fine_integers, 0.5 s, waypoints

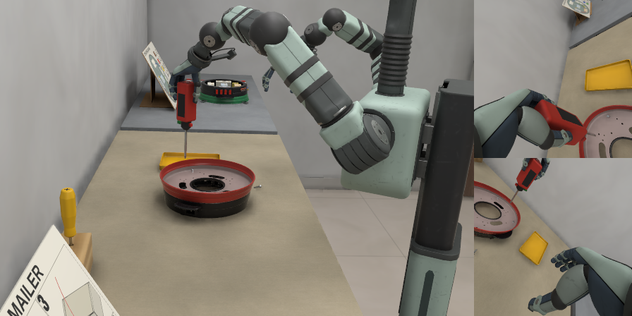R 431 -287 278, 1 0 -100, 97 26 0, 70, tips 12 -2 104, 17 81 106, 3 81 105, -11 81 102. L 587 35 289, -1 0 -100, -97 22 1, 36, tips 13 -11 105, 18 -60 105, 4 -60 105, -10 -61 102. Base. Camera -103 1272 611, 37 -87 -33, -91 -41 5
43125,-28705,27782,19100,24885,35,7001,1250,-183,10405,1740,8054,10551,348,8104,10521,-1084,8100,10215,58677,3498,28897,19545,-24540,-70,3618,1309,-1125,10466,1803,-5966,10518,382,-6040,10548,-1017,-6074,10210,0,0,0

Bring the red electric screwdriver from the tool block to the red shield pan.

43090,-28687,27763,19099,24888,38,7000,1258,-175,10407,1748,8123,10543,350,8153,10519,-1083,8084,10217,59381,-3214,25814,19189,-24875,-31,2160,1302,-4146,9665,1722,-4194,10003,405,-5151,10296,-1009,-5653,10109,-12,0,1
